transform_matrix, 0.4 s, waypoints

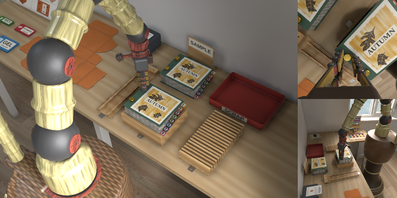R 551 141 924, 0 0 -100, -72 -69 0, 19. Base. Camera -253 -620 2075, 49 45 -75, 61 -79 -8
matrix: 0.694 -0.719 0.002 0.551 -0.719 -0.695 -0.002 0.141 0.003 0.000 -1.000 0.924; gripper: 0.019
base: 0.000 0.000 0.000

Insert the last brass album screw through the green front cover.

matrix: -0.130 -0.992 0.003 0.550 -0.992 0.130 0.003 0.141 -0.003 -0.003 -1.000 0.923; gripper: 0.012
